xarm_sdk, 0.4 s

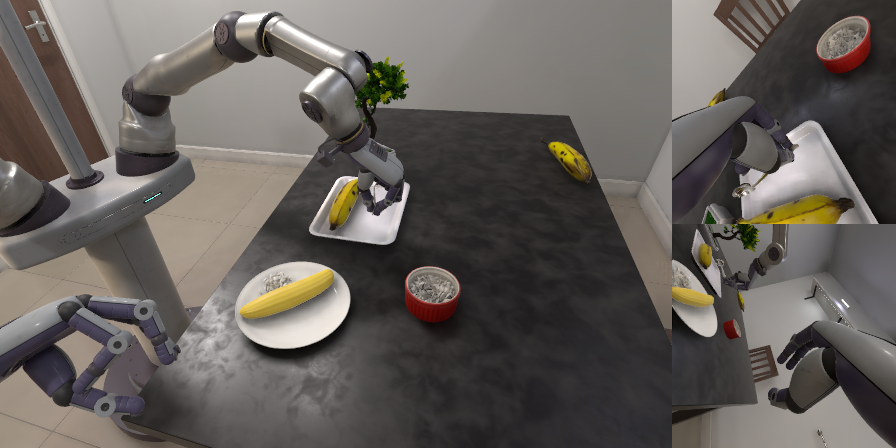R 750 -236 184, 74 35 -58, 3 84 54, 41, tips 16 23 136, 25 80 138, 6 80 138, -11 31 88. L 687 277 70, -23 8 -97, -87 -46 17, 0, tips 16 -44 137, 23 -56 138, 6 -57 137, -11 -28 70. Camera 1052 -283 523, -52 61 -59, 79 61 -6
right.set_servo_cartesian([749.8, -236.2, 184.3, 136.9, 37.5, 148.4])
right.set_gripper_position(327)
right.move_thumb(16.4, 22.8, 136.4)
right.move_index(25.1, 80.0, 138.0)
right.move_middle(5.5, 79.8, 137.7)
right.move_ring(-10.9, 30.6, 87.8)
left.set_servo_cartesian([686.7, 277.0, 69.6, 170.3, 10.1, -63.8])
left.set_gripper_position(0)
left.move_thumb(16.5, -44.4, 136.5)
left.move_index(22.8, -56.4, 137.7)
left.move_middle(5.5, -57.1, 137.1)
left.move_ring(-11.0, -27.9, 70.3)

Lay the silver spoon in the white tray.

right.set_servo_cartesian([749.9, -236.1, 184.3, 136.9, 37.5, 148.4])
right.set_gripper_position(325)
right.move_thumb(16.5, 22.3, 136.3)
right.move_index(24.6, 79.4, 137.9)
right.move_ring(-10.8, 30.6, 88.0)
left.set_servo_cartesian([685.4, 274.8, 40.0, 169.8, 10.1, -63.9])
left.move_thumb(22.0, -74.5, 122.5)
left.move_index(20.9, -35.4, 127.1)
left.move_middle(5.5, -45.6, 130.4)
left.move_ring(-11.0, -28.0, 70.0)
